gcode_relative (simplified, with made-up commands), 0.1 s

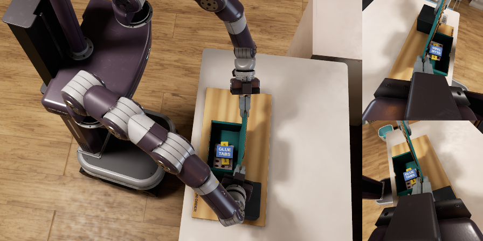R 554 -188 154, 0 79 -61, 100 1 0, 6. L 518 18 155, 26 -74 -62, -94 -34 0, 6. Base. Camera 486 -623 1521, -12 37 -92, 95 30 0

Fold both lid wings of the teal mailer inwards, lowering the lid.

T1 G91 G1 X-2.0 Y0.6 Z-0.3 A0.0 B0.0 C-3.5 S5.6
T2 G91 G1 X-1.4 Y-0.5 Z0.0 A0.0 B0.0 C3.5 S5.6
